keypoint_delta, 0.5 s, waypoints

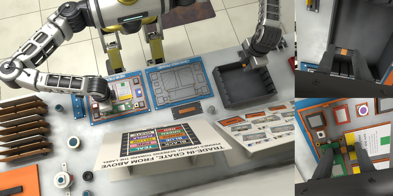R -185 970 270, 0 100 0, -24 0 97, 40. L 373 890 410, 0 100 0, 24 0 -97, 33. Base. Camera 989, -2 96 29, 100 2 0

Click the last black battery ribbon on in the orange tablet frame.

R477467495495500515503500484 L500500500499500504501500496 B500500500
